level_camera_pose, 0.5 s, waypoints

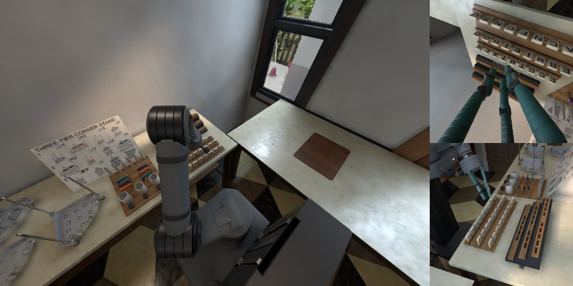R -121 652 562, -6 81 58, 9 59 -80, 26. Base. Camera 829, 0 76 65, 100 0 0
R470663390494581558509559420026 B500500500

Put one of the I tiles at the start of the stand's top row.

R457685386541583538522531407026
